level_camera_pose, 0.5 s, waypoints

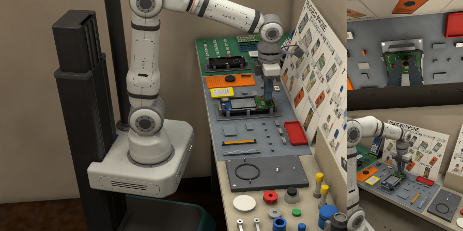R 247 868 1429, 0 100 -1, 4 -1 -100, 12. Camera 930, -3 55 84, 100 6 0
R562717607500600499504499400012

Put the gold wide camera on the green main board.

R562719614500600500504500400008
